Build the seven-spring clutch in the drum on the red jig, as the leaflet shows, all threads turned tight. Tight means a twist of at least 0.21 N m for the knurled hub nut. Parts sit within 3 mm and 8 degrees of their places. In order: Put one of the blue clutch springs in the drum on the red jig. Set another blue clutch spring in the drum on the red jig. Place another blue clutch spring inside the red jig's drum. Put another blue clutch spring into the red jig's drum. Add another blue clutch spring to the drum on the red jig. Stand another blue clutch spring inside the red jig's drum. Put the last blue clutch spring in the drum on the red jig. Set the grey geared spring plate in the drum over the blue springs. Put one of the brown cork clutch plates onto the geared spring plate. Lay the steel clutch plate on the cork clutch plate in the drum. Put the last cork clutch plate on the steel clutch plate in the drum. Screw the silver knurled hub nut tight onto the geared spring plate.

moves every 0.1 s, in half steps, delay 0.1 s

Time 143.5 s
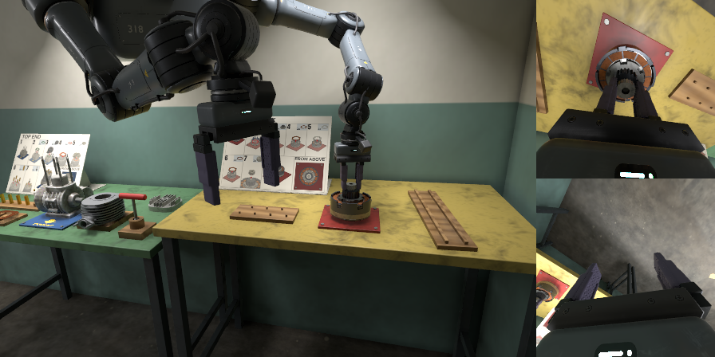C517 R491542369504600500422503437094e426507427 L557583490500600501401500512031e561470550

L500500500500608500500
L500500500500608500500
L500500500500602500500
L500500500500564500500
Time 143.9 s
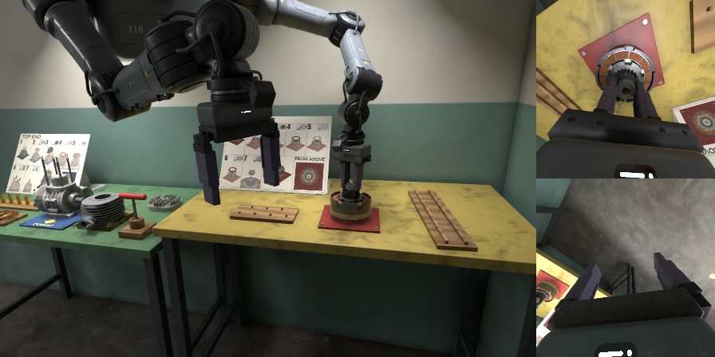C517 R491542369504600500422503437094e426507427 L557583490500600500441500581031e561470549

L500500500500522500500
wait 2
L500500500500500500510
L500500500500498500500
L500500500500496500500
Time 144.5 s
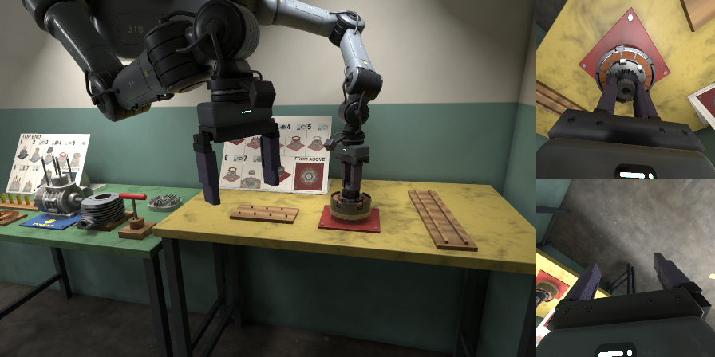C517 R491542369504600500422503437094e426507427 L557583490500600500457500591031e561469549

L500500500500494500500
L500500500500490500500
L500500500500480500500
L500500500500446500500
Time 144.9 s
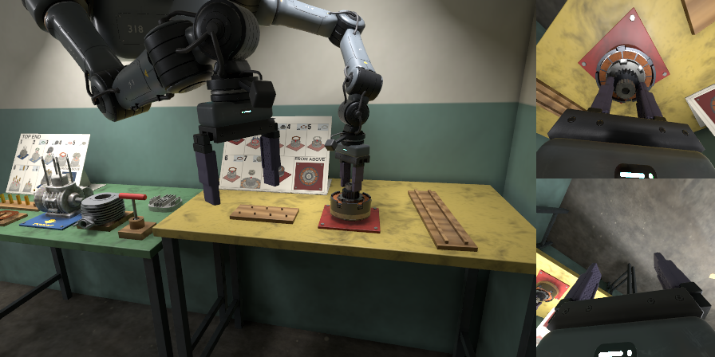C517 R491542369504600500422503437094e426507427 L557583490500600500453500588041e561469549

L500500500500410500500
L500500500500394500500e501498498
L500500500500392500500
L500500500500392500500
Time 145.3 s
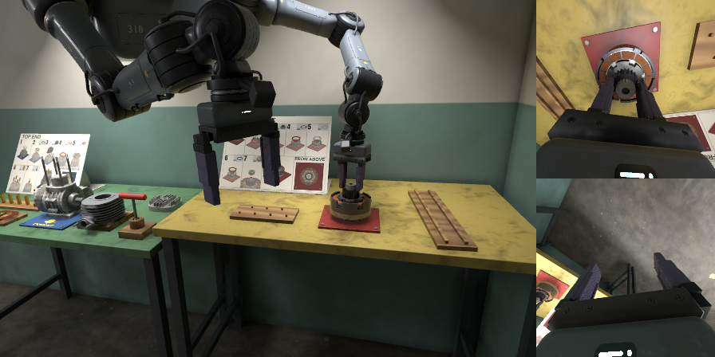C517 R491542369504600500422503437094e426507427 L557583490500600501412500548041e561470549

L499500502500390500500
L500500500500390500500
L500500500500392500500
L500500500500392500500
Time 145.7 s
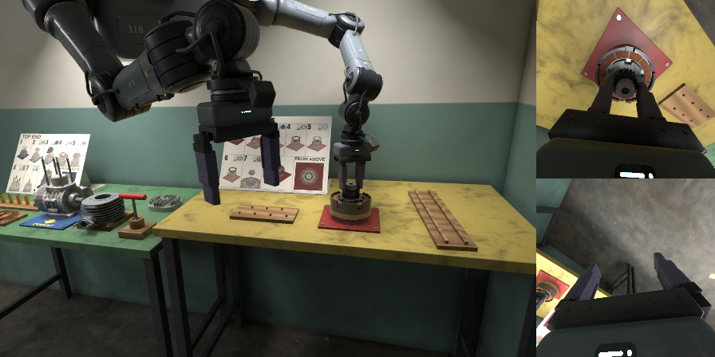C517 R491542369504600500422503437094e426507427 L557583490500600500405500467041e561470550

L500500500500390500500
L500500500500390500500
L500500500500392500500
L500500500500392500500
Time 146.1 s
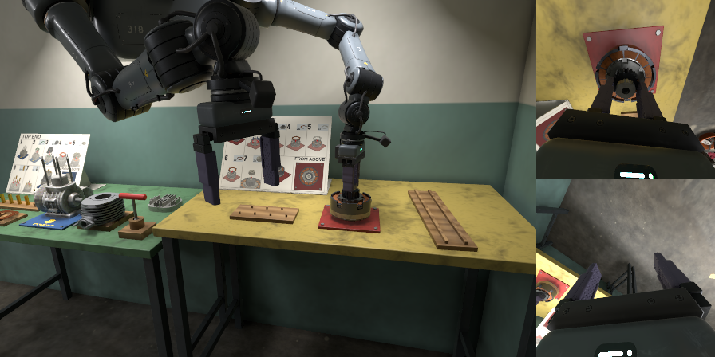C517 R491542369504600500422503437094e426507427 L557583490500600500460500408041e561471551

L500500500500392500500
L500500500500392500500e501498498
L500500500500392500500
L501500498500390500500
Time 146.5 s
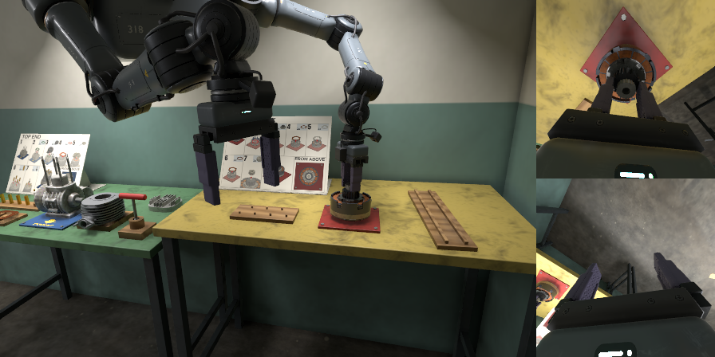C517 R491542369504600500422503437094e426507427 L556583490500600500540500408041e560472551

L499500502500390500500
L500500500500392500500
L500500500500392500500
L500500500502390501500
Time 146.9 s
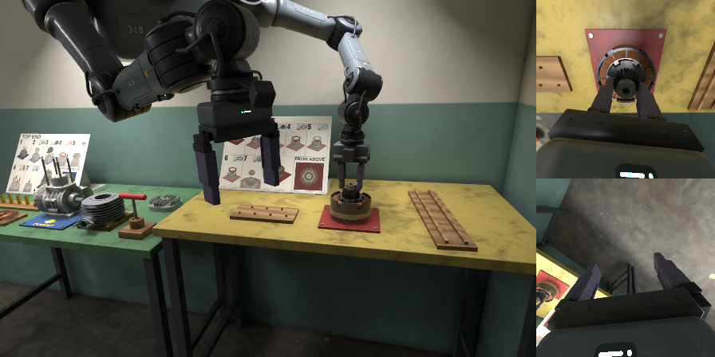C517 R491542369504600500422503437094e426507427 L557583490500600500595500467041e560472552

L500500500502390501500
L500500500500392500500
L500500500500392500500
L500500500500392500500
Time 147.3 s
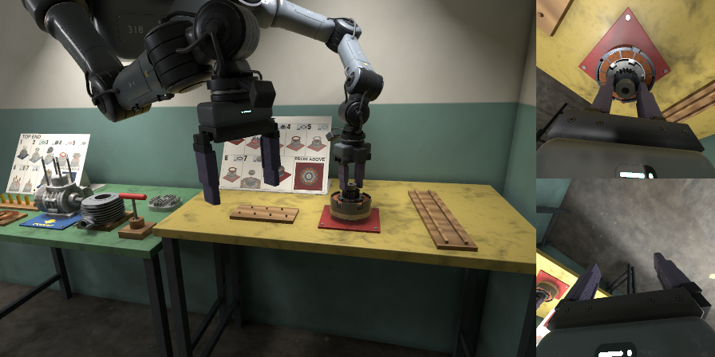C517 R491542369504600500422503437094e426507427 L557583490500600500588500548041e559474552

L498500499500398500478
L498500499500438500500e501496498
L500500500
hold
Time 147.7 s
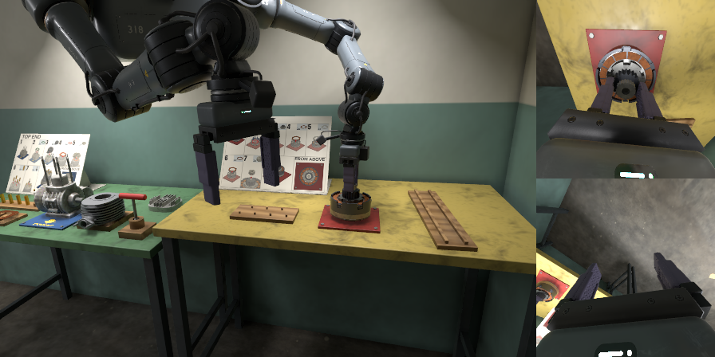C517 R491542369504600500422503437094e426507427 L556583490500600500539500592041e559474552

L499500502500504500500
L499500502500510500500
L500500500500520500500
L501500498500554500500
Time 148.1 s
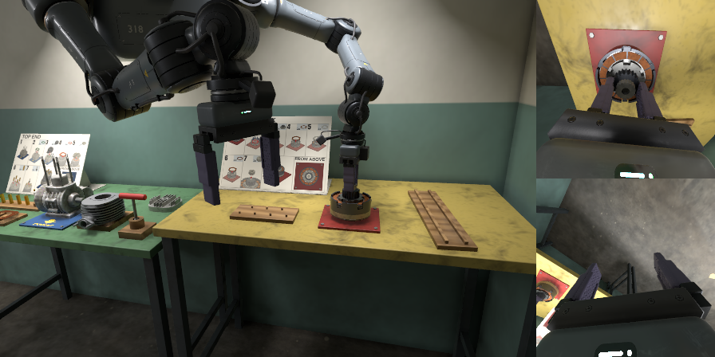C517 R491542369504600500422503437094e426507427 L556583490500600500541500591041e559474552

L500500500500586500500
L500502500500602500500
L500502500500604500500
L500502500500604500500
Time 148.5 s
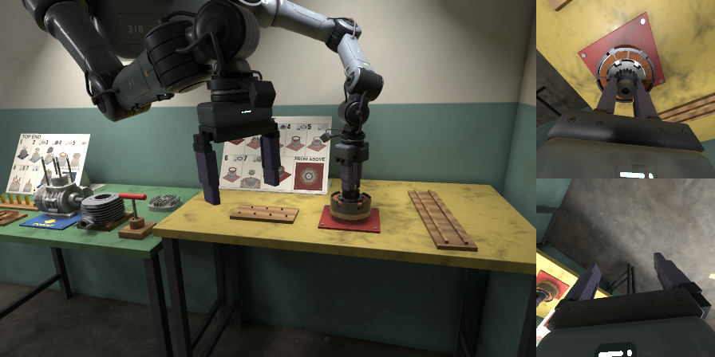C517 R491542369504600500422503437094e426507427 L557583490500600500584500555031e559473552

L500502500500604500500
L500502500500604500500
L500502500500604500500
L500502500500604500500
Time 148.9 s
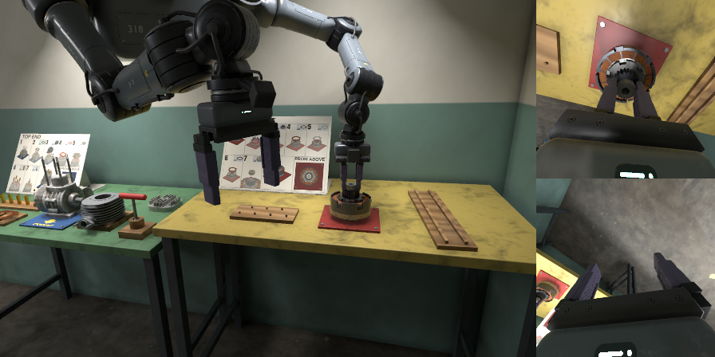C517 R491542369504600500422503437094e426507427 L557583490500600500598500479031e560473552

L500502500500604500500
L500502500500604500500
L500502500500606500500
L500502500500604500500e505490494
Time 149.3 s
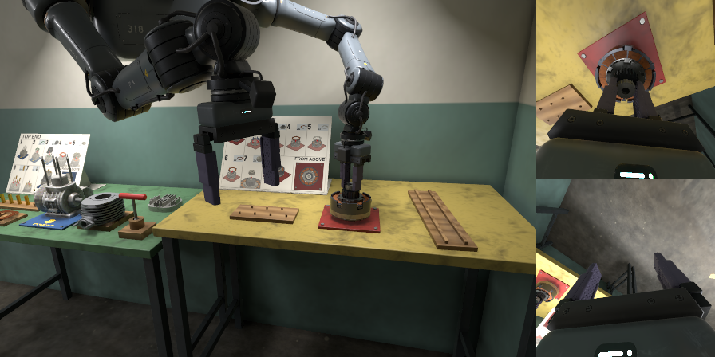C517 R491542369504600500422503437094e426507427 L557583490500600500554500416031e560472551

L500502500500604500500
L500502500500604500500
L500502500500604500500
L499502502500604500500
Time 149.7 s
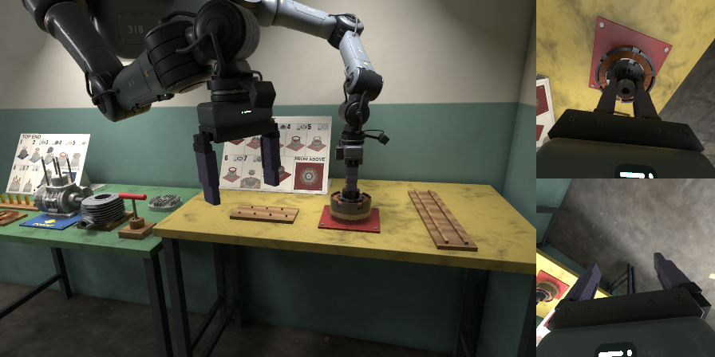C517 R491542369504600500422503437094e426507427 L557583490500600500478500402031e561471550

L499500502500604500500
L499500502500606500500
L499500502500606500500
L500500500500604500500
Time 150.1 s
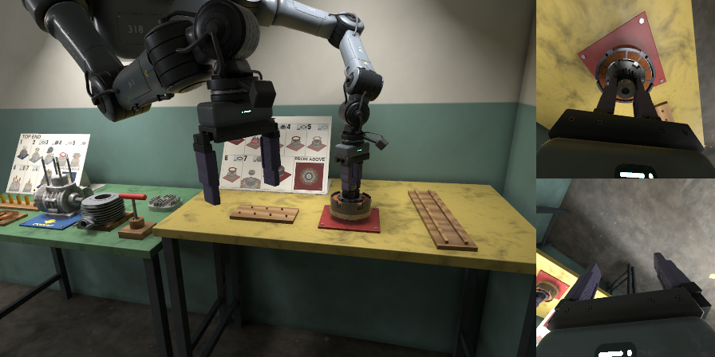C517 R491542369504600500422503437094e426507427 L557583490500600500415500447031e561470550

L500500500500604500500
L500500500500604500500
L500500500500602500500
L500500500500584500500
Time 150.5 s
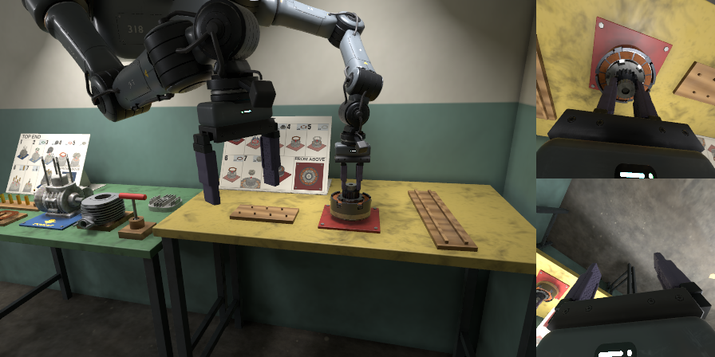C517 R491542369504600500422503437094e426507427 L557583490500600500403500523031e561470550

L500500500500564500500
L500500500500558500500
L500502500500558500500
L500502500500556500500
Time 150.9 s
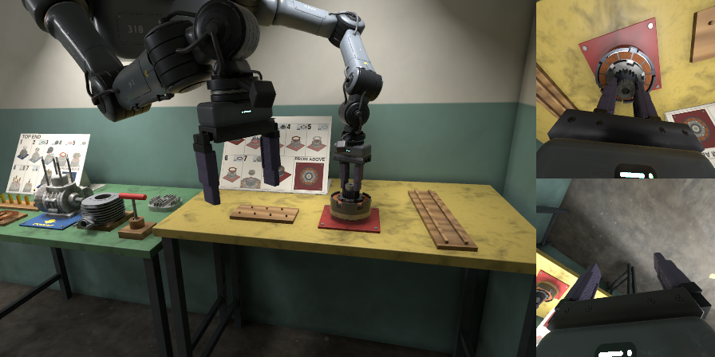C517 R491542369504600500422503437094e426507427 L557583490500600500428500570031e561470549

L500500500500552500500
L500500500500534500500
hold
hold
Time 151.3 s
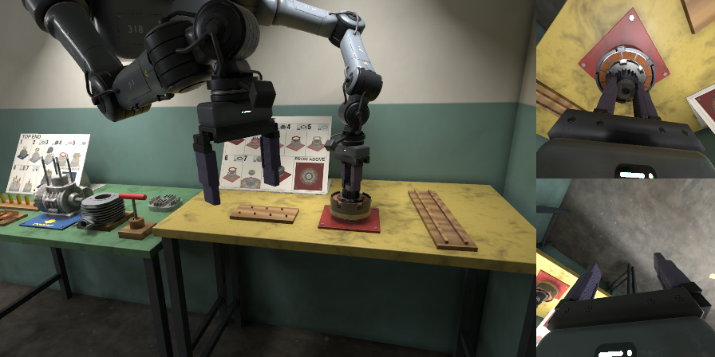C517 R491542369504600500422503437094e426507427 L557583490500600500457500590031e561470549

L500500500500500500511
hold
hold
hold
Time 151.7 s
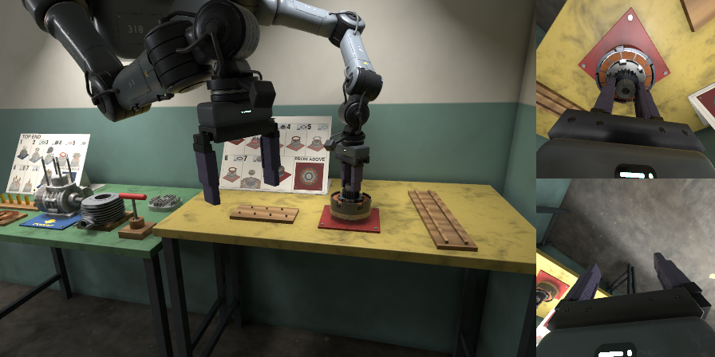C517 R491542369504600500422503437094e426507427 L557583490500600500457500591041e561470549

hold
hold
L500500500500454500518e501496498
L500500500500410500500
L500500500500394500500
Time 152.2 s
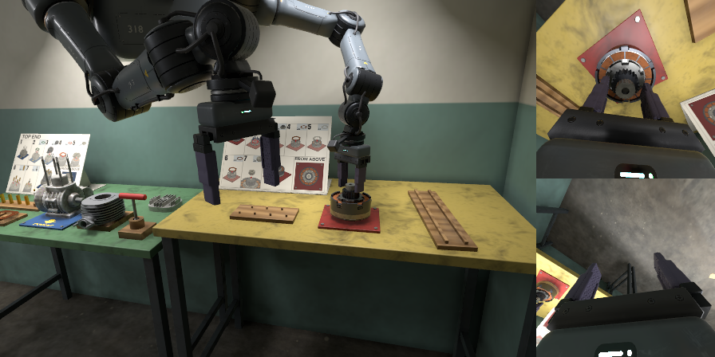C517 R491542369504600500422503437094e426507427 L557583490500600500437500578059e562469549

L499502502500392500500
L500500500500392500500
L500496500500400500500
L500480500500438500500
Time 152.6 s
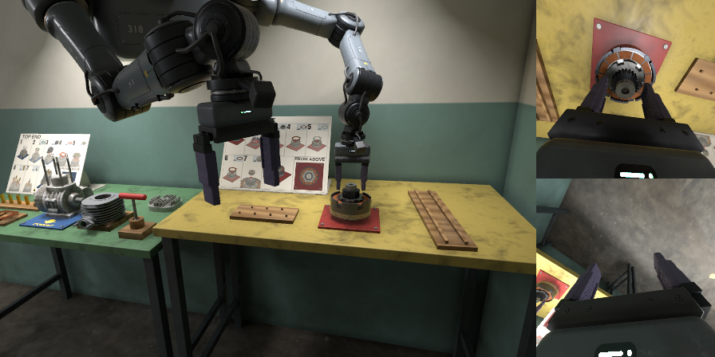C517 R491542369504600500422503437094e426507427 L557583490500600500400500509059e561470550

L499460502498478499500
L499446502497496495500
L495440503495500490500
L492440503492500482500
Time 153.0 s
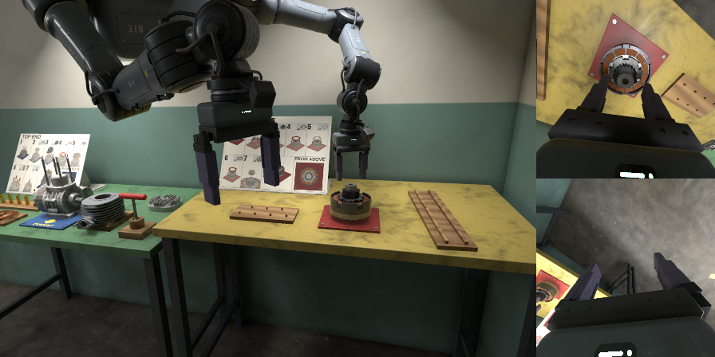C517 R491542369504600500422503437094e426507427 L556574490503600498401503490059e561466553

L490444505488500474500
L488450505487500473500
L488456505488500477500
L492468503490500484500
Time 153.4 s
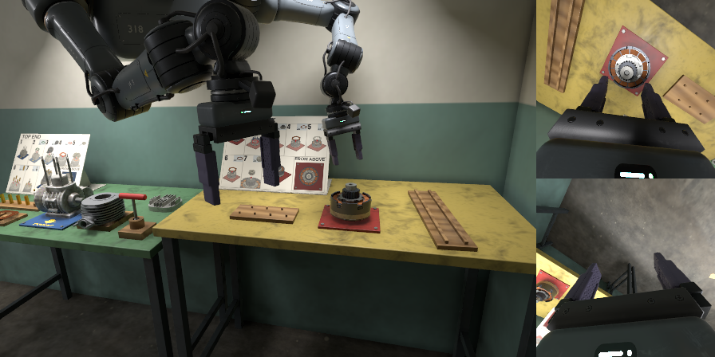C517 R491542369504600500422503437094e426507427 L554562491521597490403520489059e560459560

L496480502494502489500
L499490502
hold
hold
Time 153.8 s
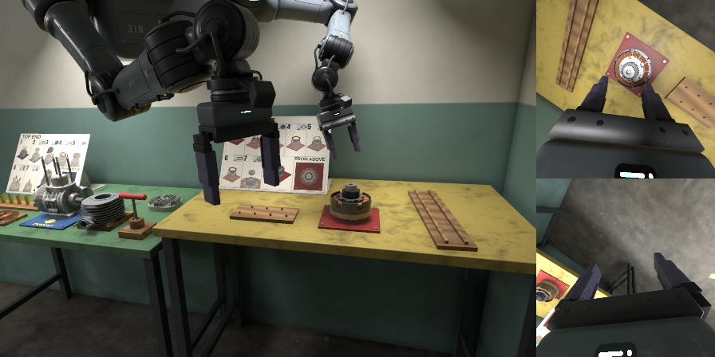C517 R491542369504600500422503437094e426507427 L553558492527595486404526489059e559455563

hold
hold
hold
hold
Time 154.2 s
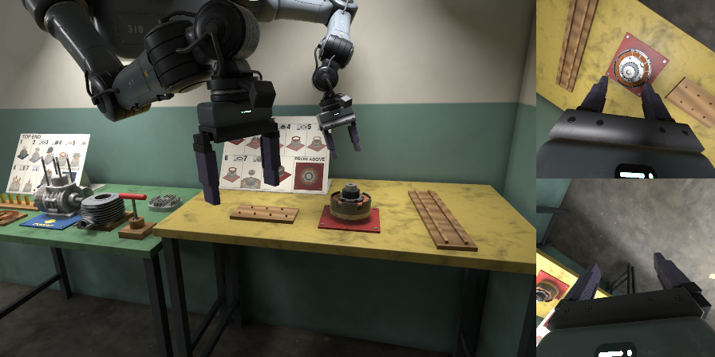C517 R491542369504600500422503437094e426507427 L553558492527595486404526489059e559455563

hold
hold
hold
hold
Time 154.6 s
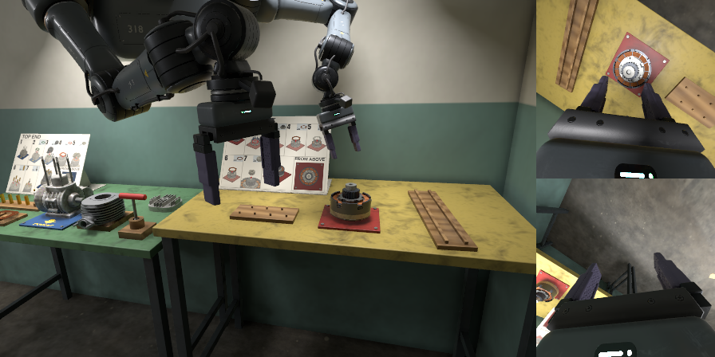C517 R491542369504600500422503437094e426507427 L553558492527595486404526489059e559455563

done
